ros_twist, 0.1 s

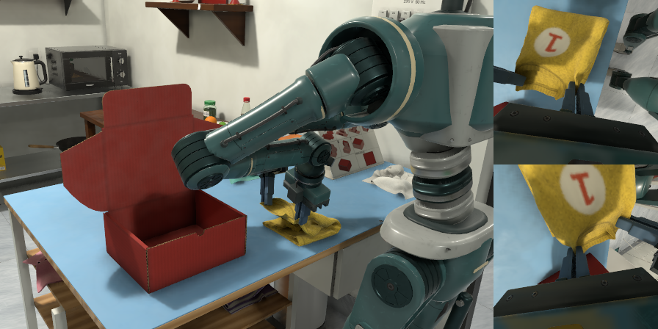R 380 124 80, -40 35 -85, -91 -2 42, 4. L 261 116 76, 26 -17 -95, -96 3 -26, 5. Base. Camera -428 869 570, 72 -60 -33, -63 -78 3

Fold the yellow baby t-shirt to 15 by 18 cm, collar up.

right_twist: {linear: {x: 0.003, y: 0.028, z: -0.056}, angular: {x: 0.01, y: 0.12, z: 0.00}}
right_gripper: {position: 0.000}
left_twist: {linear: {x: 0.001, y: 0.027, z: -0.043}, angular: {x: -0.02, y: -0.13, z: 0.04}}
left_gripper: {position: 0.000}
cmd_vel: {linear: {x: 0.000, y: 0.000}, angular: {z: 0.00}}
